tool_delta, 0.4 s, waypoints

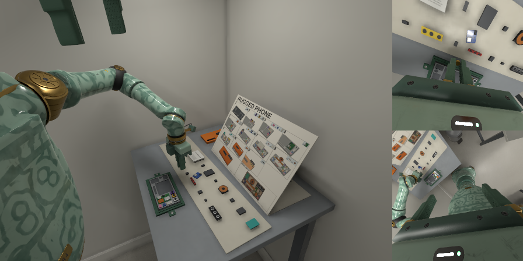R -120 6 277, 0 100 0, -5 0 -100, 110. L -105 527 640, 0 100 0, 58 0 -81, 11. Base. Camera 603, -4 50 87, 100 8 0

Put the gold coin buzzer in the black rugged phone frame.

R500500500500500500500 L438453519499499521497 B500500500
